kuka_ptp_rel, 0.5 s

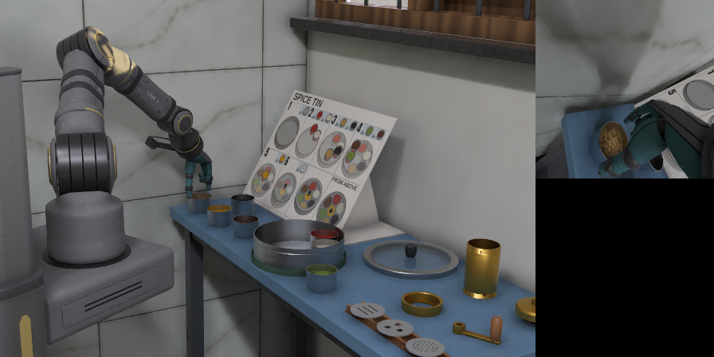R joints -51 47 -38 92 44 16 -13, 578 193 854, 0 0 -100, 100 9 0, 46, tips 13 -1 105, 13 78 105, 5 37 62. Torso joints 530. Base. Camera -802 -1004 1384, 78 56 -27, 59 -81 1

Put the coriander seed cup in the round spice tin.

PTP_REL {A1 1.04, A2 0.80, A3 1.30, A4 -0.31, A5 0.34, A6 -1.00, A7 -0.50}
GRIP(21.5)
SET_thumb({thumb_x 0.2, thumb_y 6.0, thumb_z 0.2})
SET_index({index_x -0.1, index_y -7.3, index_z 0.2})
SET_middle({middle_x 0.0, middle_y -0.1, middle_z -1.8})
